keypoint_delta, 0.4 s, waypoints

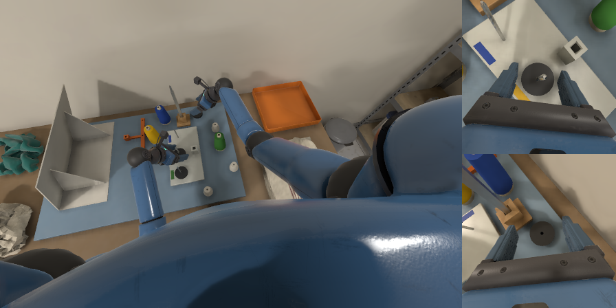R -171 706 602, -66 73 18, 26 0 97, 80. L -235 741 358, 36 80 48, 80 0 -60, 71. Base. Camera 792, 1 90 43, 100 -1 0

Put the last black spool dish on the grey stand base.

R495534501500501500500501500 L493450475494501503508501495 B500501500
